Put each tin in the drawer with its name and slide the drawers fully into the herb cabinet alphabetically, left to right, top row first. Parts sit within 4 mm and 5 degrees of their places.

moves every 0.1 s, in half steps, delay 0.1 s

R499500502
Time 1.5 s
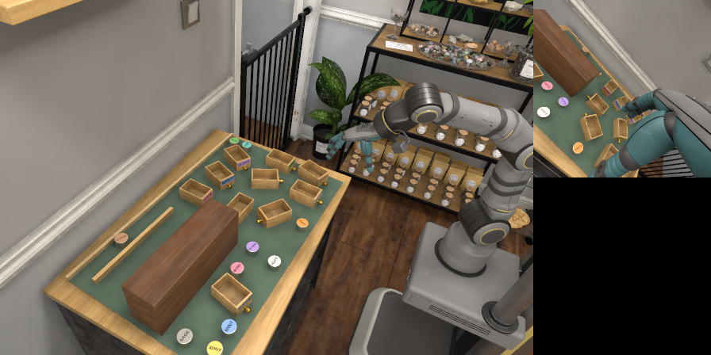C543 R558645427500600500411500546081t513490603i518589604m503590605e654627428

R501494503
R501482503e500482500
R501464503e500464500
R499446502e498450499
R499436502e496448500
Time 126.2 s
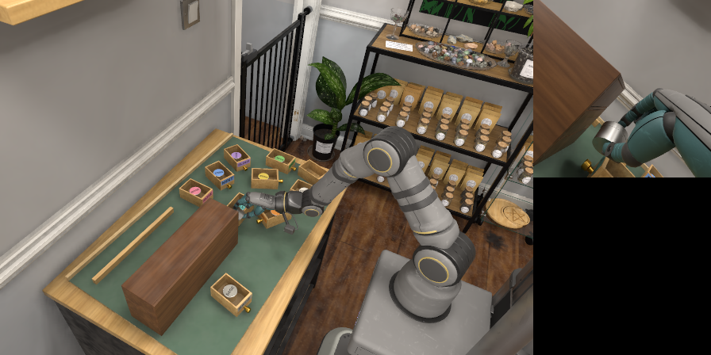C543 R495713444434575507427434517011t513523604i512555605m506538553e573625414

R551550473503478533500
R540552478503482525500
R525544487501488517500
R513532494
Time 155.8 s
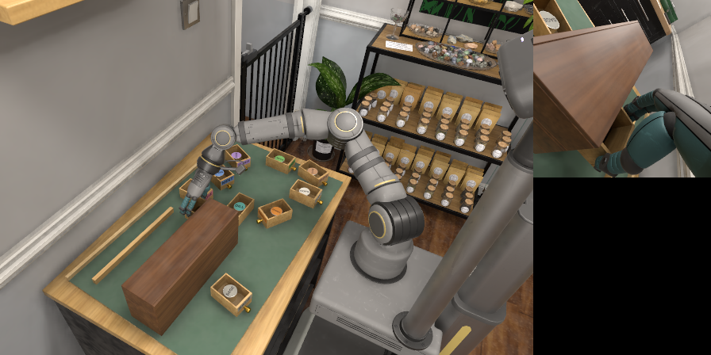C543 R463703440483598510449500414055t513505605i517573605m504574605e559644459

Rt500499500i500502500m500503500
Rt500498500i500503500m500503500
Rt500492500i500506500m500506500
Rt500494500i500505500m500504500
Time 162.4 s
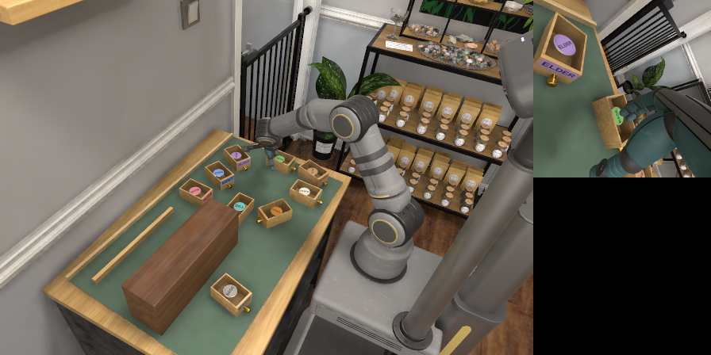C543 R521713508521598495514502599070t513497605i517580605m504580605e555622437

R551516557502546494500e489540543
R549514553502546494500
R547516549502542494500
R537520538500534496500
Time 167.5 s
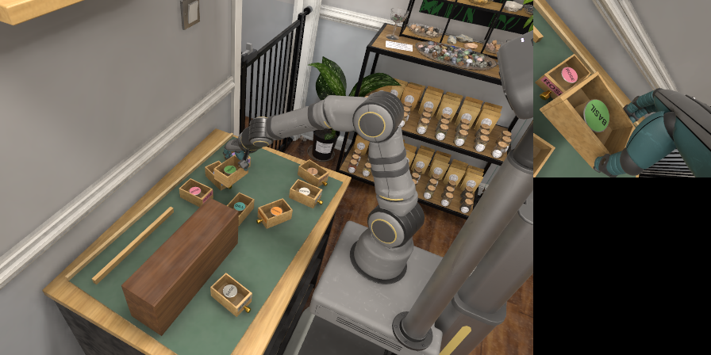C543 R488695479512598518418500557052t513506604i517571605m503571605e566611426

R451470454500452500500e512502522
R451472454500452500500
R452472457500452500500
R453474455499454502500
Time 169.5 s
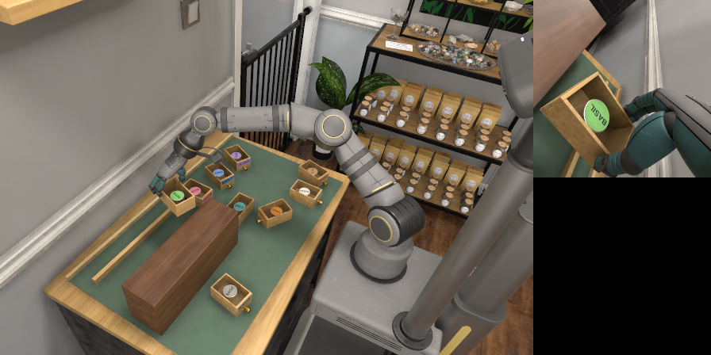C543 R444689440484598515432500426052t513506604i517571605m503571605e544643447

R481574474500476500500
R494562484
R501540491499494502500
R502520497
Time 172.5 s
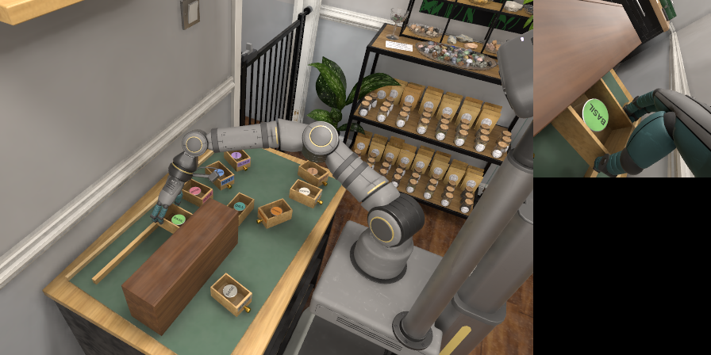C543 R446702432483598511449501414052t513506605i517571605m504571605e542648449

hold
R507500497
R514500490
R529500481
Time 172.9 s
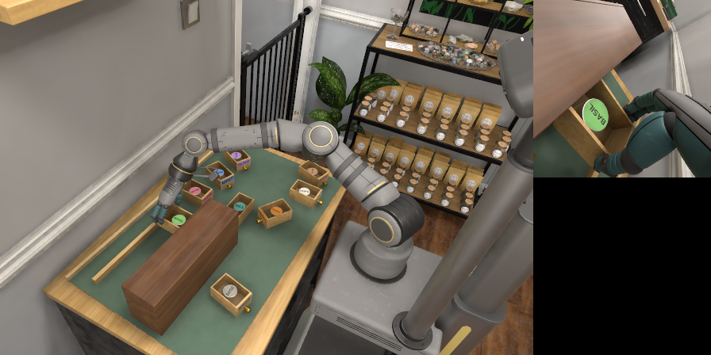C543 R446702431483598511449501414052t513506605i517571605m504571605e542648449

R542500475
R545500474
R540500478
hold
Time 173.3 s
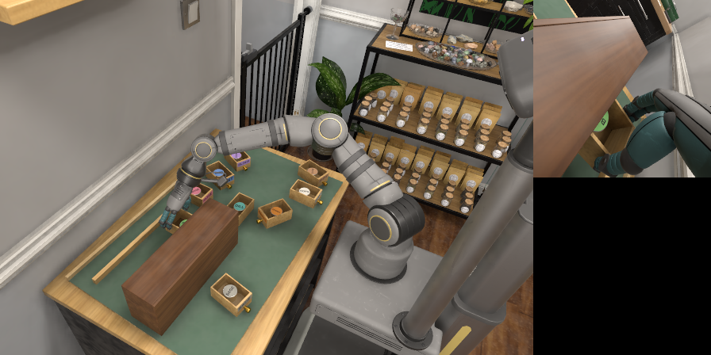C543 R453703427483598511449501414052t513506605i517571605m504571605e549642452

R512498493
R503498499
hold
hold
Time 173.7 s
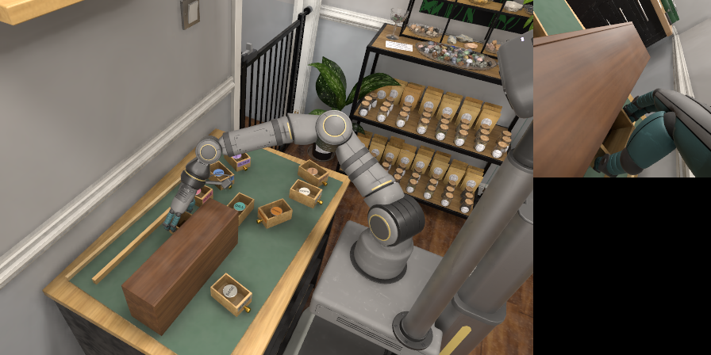C543 R455703426483598511449501414052t513506605i517571605m504571605e550641452

Rt501513500i499492500m500496500
Rt499500500i500499500m500499500
Rt500499500i500501500m500501500
Rt500499500i500502500m500502500
Rt500499500i500502500m500503500
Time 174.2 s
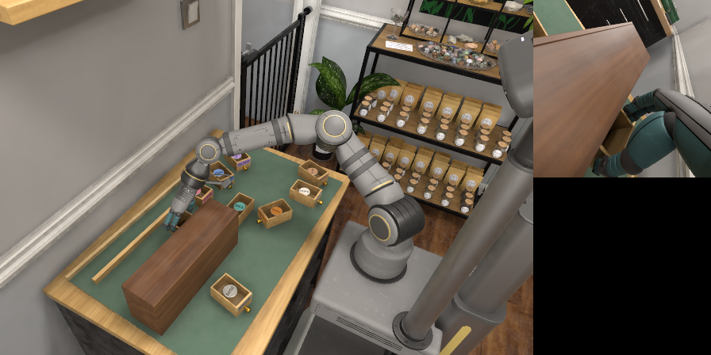C543 R455702426483598511449501414056t513503605i517572605m504572605e550642452

Rt500498500i500503500m500503500
Rt500495500i500506500m500505500
Rt500497500
hold
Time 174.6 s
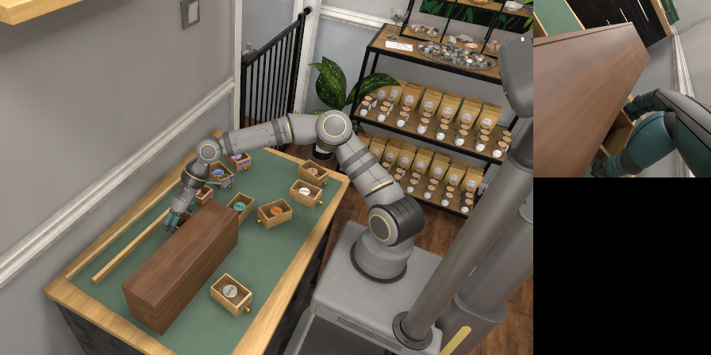C543 R455702426483598511449501414065t513500605i517578605m504577605e550642452

hold
R488500507
R468500520m499501500
R453504539
R455514559
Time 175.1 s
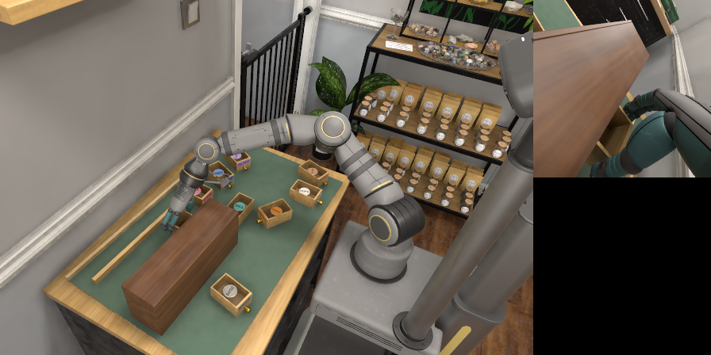C543 R453702427483598511449501414066t513500605i517579605m504578605e548643452

R473520568
R498522565
R516516546
R525508521
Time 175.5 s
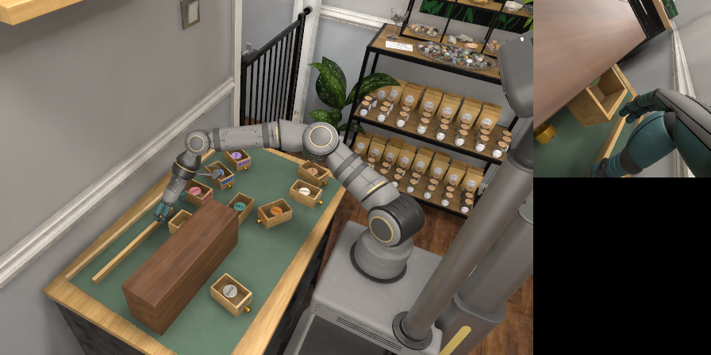C543 R447705437483598511449501414067t513500605i517579605m503579605e543650451

R523502501
R523498491
R521498490
R521498490
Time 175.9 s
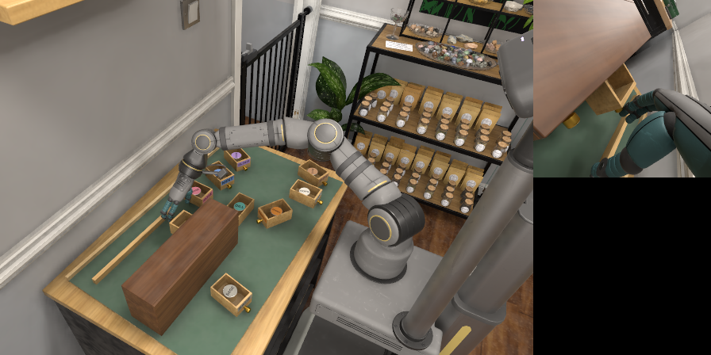C543 R451706439483598511449501414067t513500605i517579605m503579605e548648454

R519498489i501500500
R519498489
R519500489
R521500490
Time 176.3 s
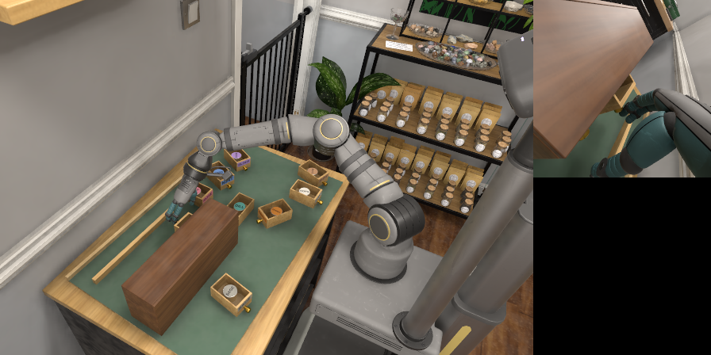C543 R455706437483598511449501414067t513500605i518579605m503579605e551645455

R521500490
R518500490
R513500494i500499500
R507498497
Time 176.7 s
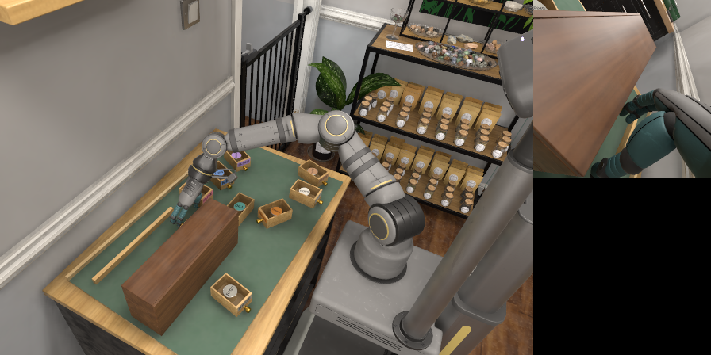C543 R458707436483598511449501414067t513500605i518579605m503579605e553644456

hold
hold
hold
R500492507t500498500i500502501m500502500
R501482513498500499500
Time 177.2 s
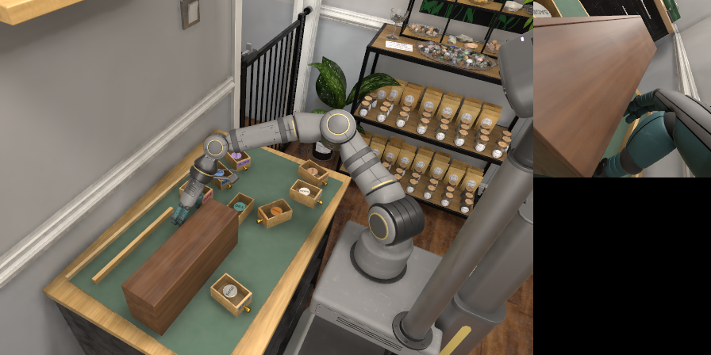C543 R458706435483598511449501414067t513499605i517579605m503579605e554643456

R513460525497502498500t500499500i501502500
R528442537496504495500e532482509
R556434550497506493500i500500499e554472516
R578438560494506491500
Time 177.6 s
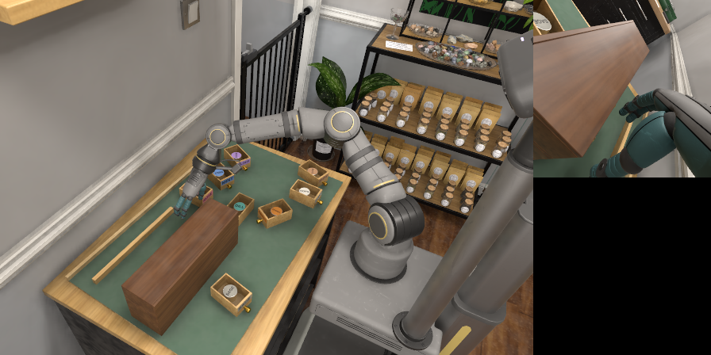C543 R461699440485598510448500415070t513498605i518581605m503581605e556642456

R597458567493506488500
R606478571492506487500
R611502575492508487500
R613516576492508487500
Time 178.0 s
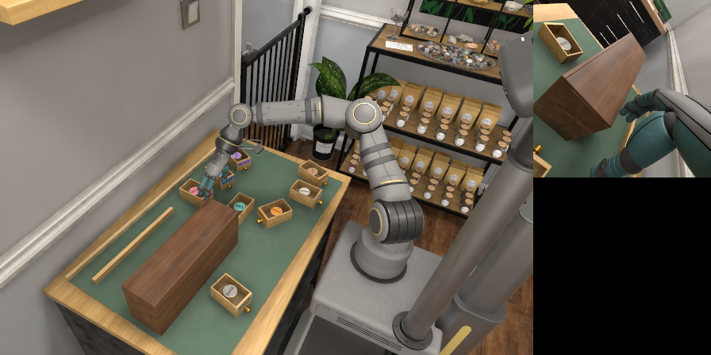C543 R480693452492599506444500417070t513498605i518581605m503581605e573636461

R613528576492508487500
R611532575492508487500
R610534573492508487500
R610534573492508487500
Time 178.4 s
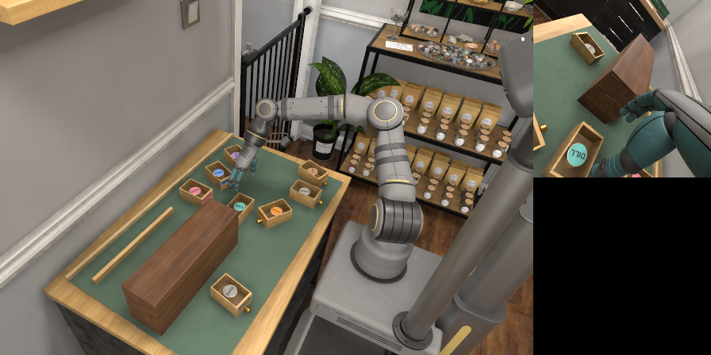C543 R498697464498600501440500420070t513498605i518581605m503581605e584636462

R610534573492508487500
R611534575492506487500e555522507
R611534575490506486500
R610536576490508486500
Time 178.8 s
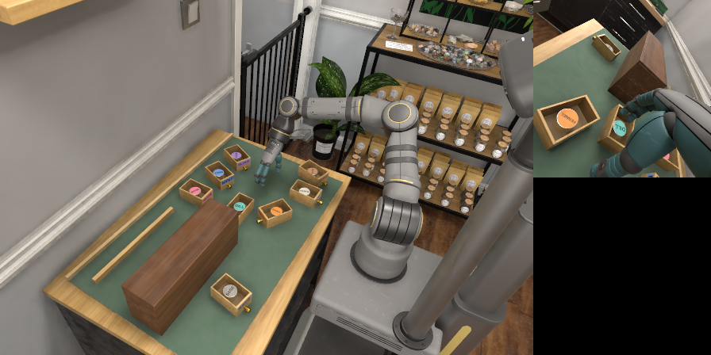C543 R520704478506600495437500423070t513498605i518581605m503581605e597640464

R609534575492508487500
R609536575490508489500
R610534573490508489500
R608534572490508489500
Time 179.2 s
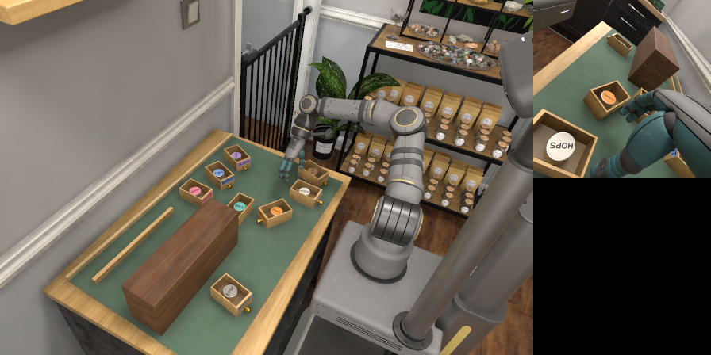C543 R540710490512599488433499426070t513498605i518581605m503581605e603644465

R605532570492508487500
R598532566492506490500
R578536553494506491500
R556538539
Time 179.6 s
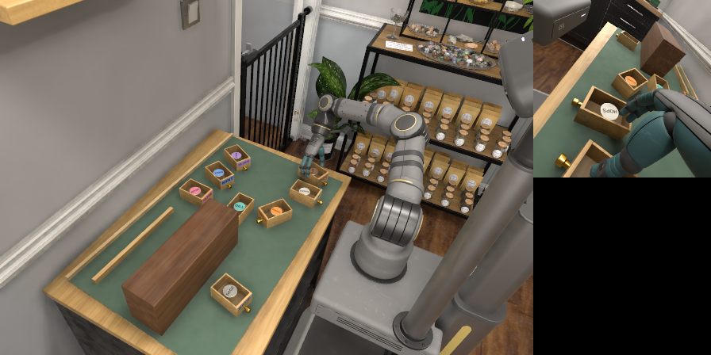C543 R556715500516597483430499429070t513498605i518581605m503581605e605649466

R529540521498502496500
R512540508e498530511
R502536501e500524507
R498528499e502518504
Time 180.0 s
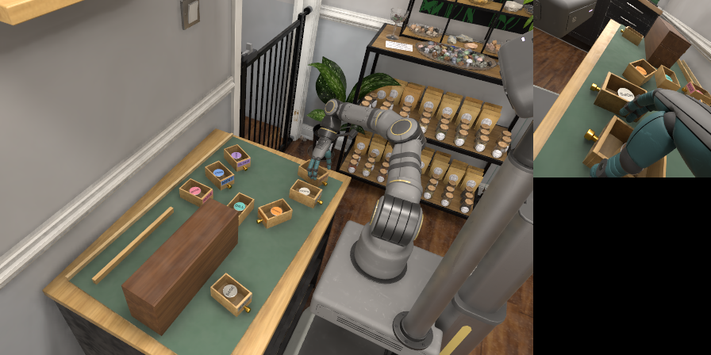C543 R561723504518597481429499430070t513498605i518581605m503581605e605656468

R498516499
hold
hold
hold
R499500502
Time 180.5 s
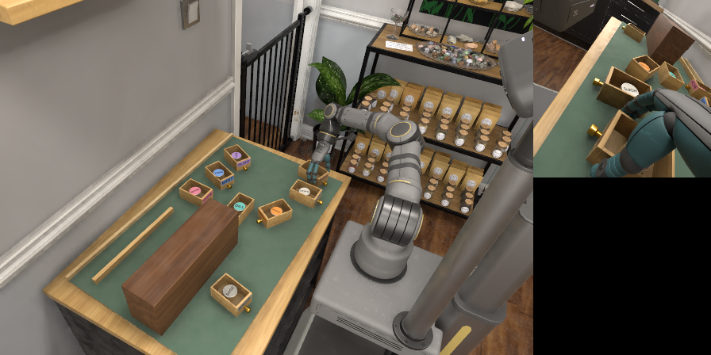C543 R561725504518597481429500430070t513498605i518581605m503581605e605657468

hold
Rt500505500i500493500m500495500
hold
Ri500493500m500495500
Rt500504500i500494500m500495500
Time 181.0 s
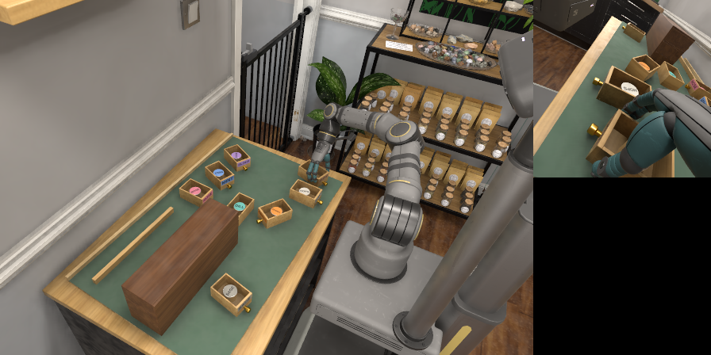C543 R561725504518597481429500430061t513502605i518575605m503577605e605657468

Rt500504500i500494500m500495500
Rt500504500i500494500m500495500
Rt500499500i500499500m500495500
Rt500504500i500497500m500499500
Rt500514500i500492500m500497500
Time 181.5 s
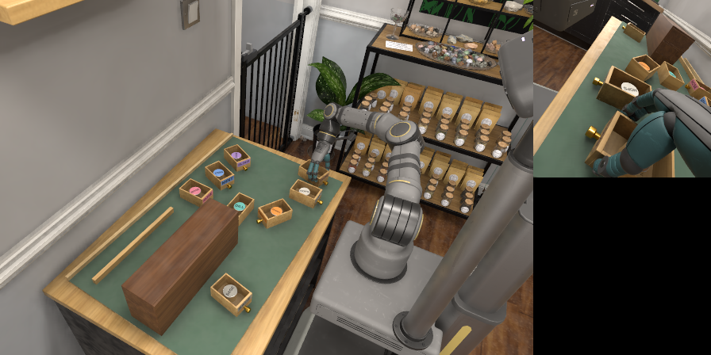C543 R561725504518597481429500430056t513503604i518571605m503571605e605657468

Rt501524498i500486499m500495499
R498496499t501526497i500484498m500493498
R498494499502500501500i499483498m500492499
R497484498505502503500t502525497m500491499
R494474498507506504500
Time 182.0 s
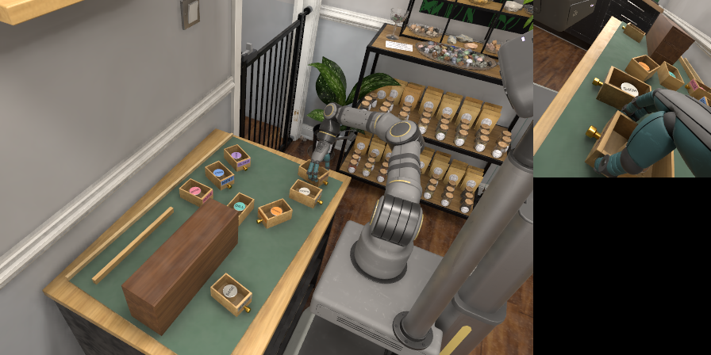C543 R561725504517597482429500430053t512506605i518570605m503571605e606656468

R482462498507516504500
R469456497502526504500
R457454496501536503500
R451456495500542500500
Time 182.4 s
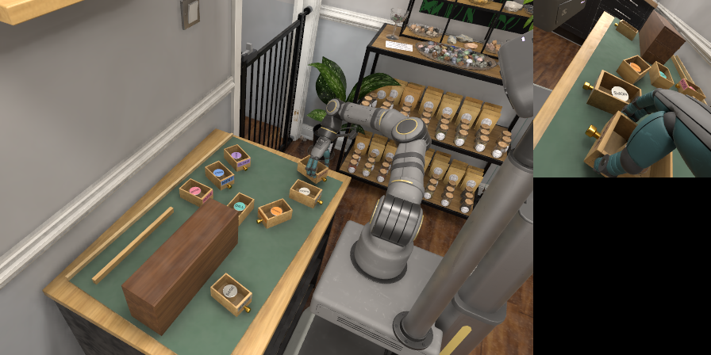C543 R558718504513598483422500437052t513505605i517570605m503571606e608651466

R447462494500546500500
R444466495500548500500
R446472496502548501500
R446478496500548500500
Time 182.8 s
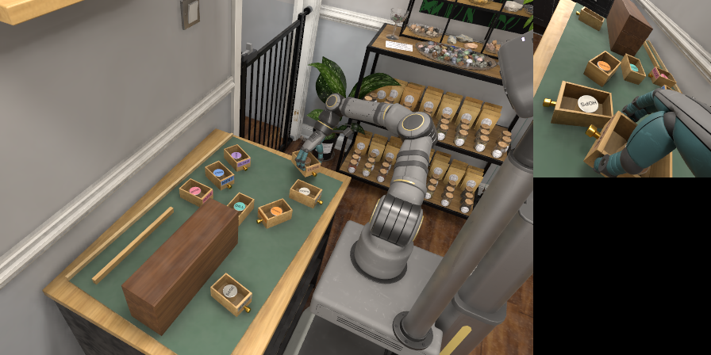C543 R550713503509598481409500458052t513505605i517570605m503571606e609646463

R445484493500548500500
R445486493499548502500
R445486493501548503500
R446486496502548501500
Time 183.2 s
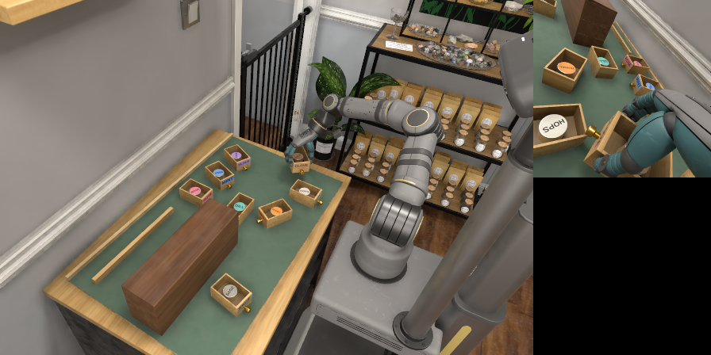C543 R539709502503598479401500489052t513505605i517570605m503571606e610638459

R444486495500548500500e490466482
R444488495500548500500
R445488493500548500500
R445486493502548501500
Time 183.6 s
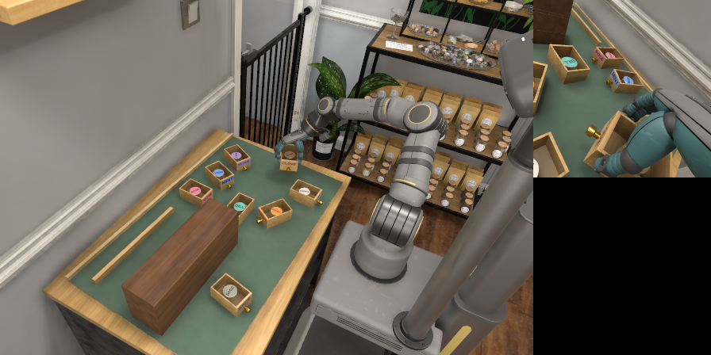C543 R529707501496598479402500518052t513505605i517570605m503571606e607632456

R445486493502546501500
R445486493502546501500
R445486493500548500500
R445488493500548500500
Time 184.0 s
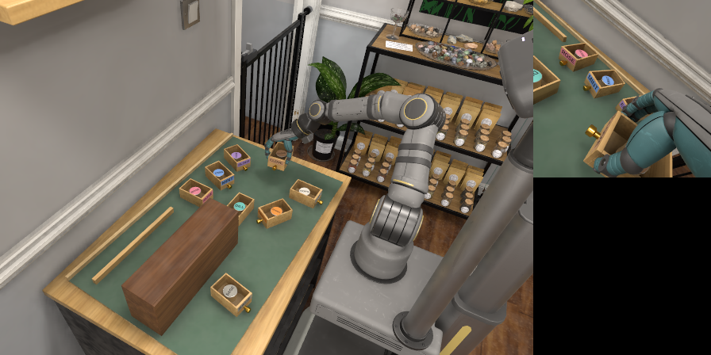C543 R521705500491598481409500542052t513505605i517570605m503571606e602626453

R445488493500548500500t500525497
R444488495500548500500
R445486493500548500500
R444486495500548500500
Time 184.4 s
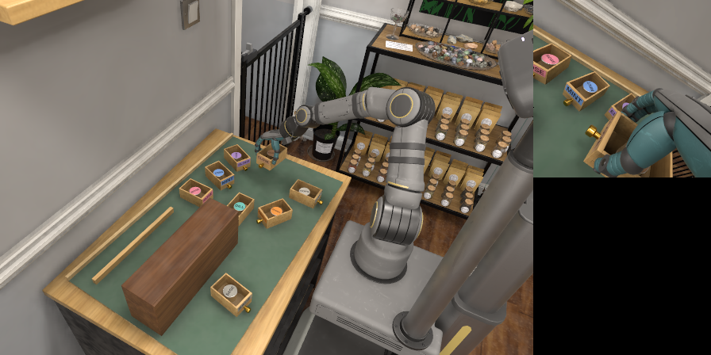C543 R511703499486598483425501566052t512505605i517570605m503571606e589618447

R445486493500548500500
R445484493500548500500
R445484493503548499500
R444484495503548499500
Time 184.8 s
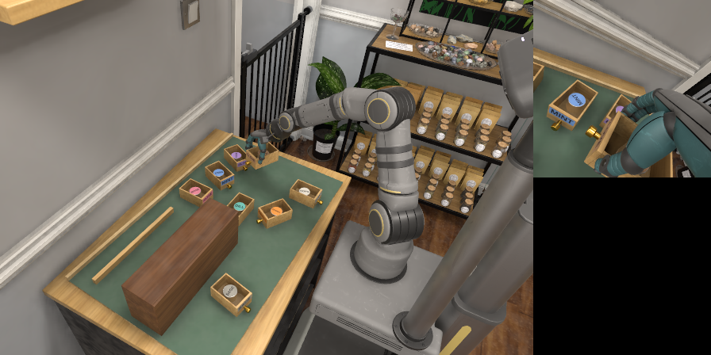C543 R500701498482598488450501587052t512505605i517570605m503571606e569614434

R442484494503548499500
R442486494500548500500
R443486492500548500500
R445486493501548498500
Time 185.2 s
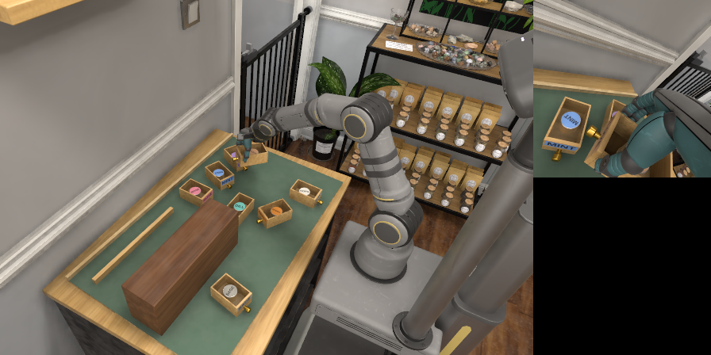C543 R491699497479598493473501596052t512505605i517570605m503571606e559615427

R445488493503548499500
R443488492503548499500
R443490492502548501500
R442488494500548500500
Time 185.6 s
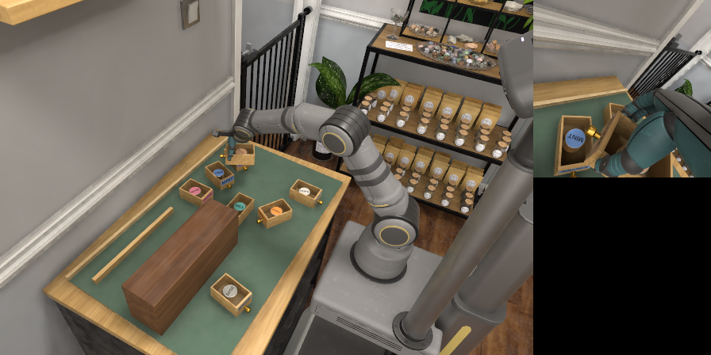C543 R481696496479598501505500600052t512505605i517570605m503571606e545622421

R446490496500548500500t502525497m501492498
R447490494500546500500
R457492493500538500500
R466494494500528500500
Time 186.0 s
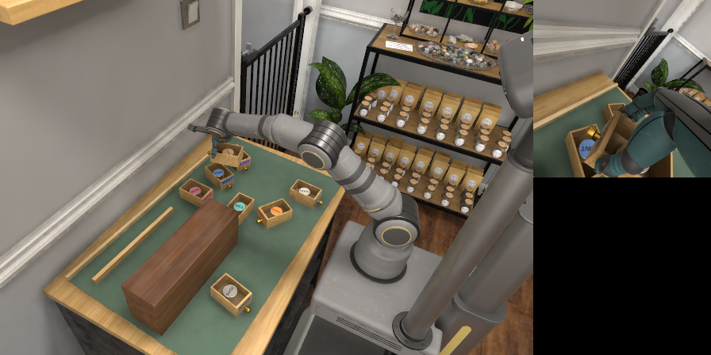C543 R471695495480598507533500594052t512505605i517570605m503571605e535633422

R481496497500518500500
hold
R497498501
hold
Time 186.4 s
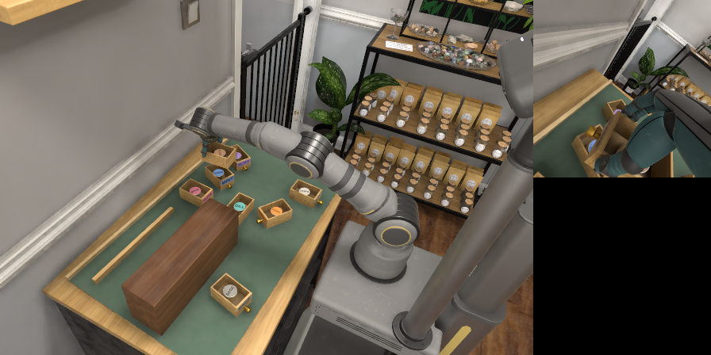C543 R467694495481598509543500590052t512505605i517570605m503571605e533638423

hold
hold
B500503500
B500510500
B500521500
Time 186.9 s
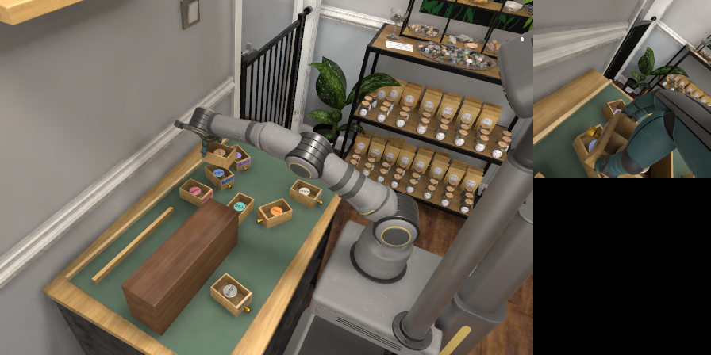C543 R467694495481598509543500590052t512505605i517570605m503571605e532638423

Rt503525497 B500533500
B500544500
B500552500
B500559500
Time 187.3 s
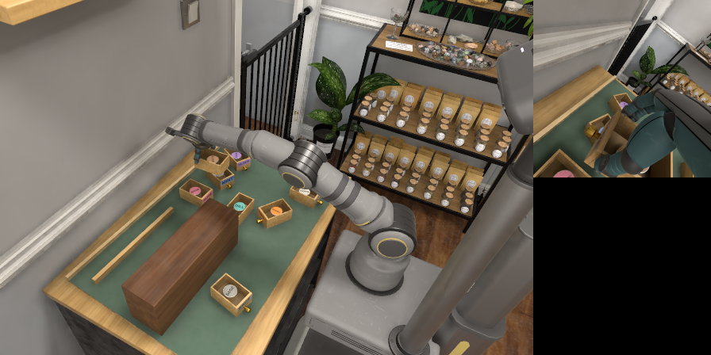C543 R461694481481598509543500590052t513505605i517570605m503571605e524638407

B501565500
B501569500
B501570500
B500570500
